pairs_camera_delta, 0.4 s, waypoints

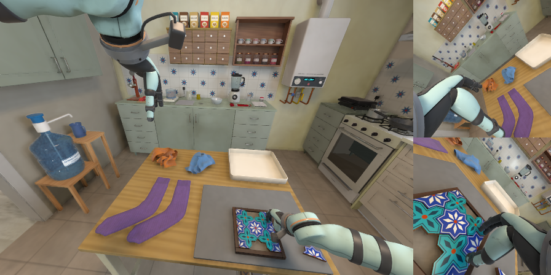R 259 355 546, -2 87 49, 1 -49 87, 50, tips 13 8 105, 18 69 105, 3 72 105. L -116 -65 310, -2 88 48, 13 48 -87, 81, tips 13 10 103, 18 -89 104, 3 -90 105. Base. Camera 622, 2 -87 -48

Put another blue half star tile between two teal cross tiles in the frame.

R: position x=+77 y=-11 z=-10 rotation rx=-0.1 ry=+0.0 rz=+0.0 grip=-13 thumb thumb_x=+0 thumb_y=+5 thumb_z=+0 index index_x=+0 index_y=-7 index_z=+0 middle middle_x=+0 middle_y=-7 middle_z=+0 | L: position x=+0 y=+0 z=-1 | base forward=+0 left=+0 turn_left=+0.0
